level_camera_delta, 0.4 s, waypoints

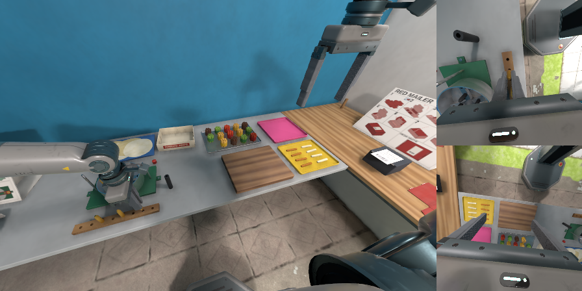R 301 180 407, 0 100 0, -96 0 -28, 128. L -302 531 262, 0 100 0, 28 0 -96, 11. Base. Camera 599, 0 67 75, 100 0 0

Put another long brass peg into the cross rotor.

R500500500 L492438518500500500489 B500500500
